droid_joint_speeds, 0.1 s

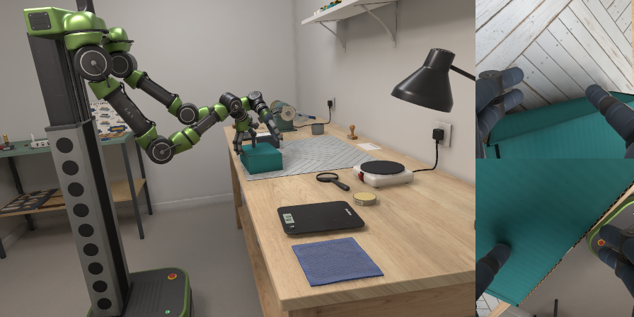R joints -17 21 98 20 -79 158, 605 -8 953, 2 9 -100, -72 -69 -8, 84, tips 0 -52 146, 12 49 147, -12 50 147. L joints -2 40 60 62 -82 79, 771 54 969, 37 -37 -85, -15 -93 34, 59, tips 0 38 146, 12 -37 147, -12 -38 147. Torso joints 629. Base. Camera 442 -1438 1323, 8 96 -28, 99 -11 -10

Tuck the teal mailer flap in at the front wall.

[0.00, -0.01, -0.01, 0.00, 0.01, 0.00, 0.34, 0.000, 0.000, 0.000, 0.000, 0.000, 0.000, 0.000, 0.000, 0.000, 0.19, -0.16, 0.38, 0.12, -0.06, 0.11, 0.53, 0.000, 0.000, 0.000, 0.000, 0.000, 0.000, 0.000, 0.000, 0.000, 0.000, 0.000, 0.000, 0.00]
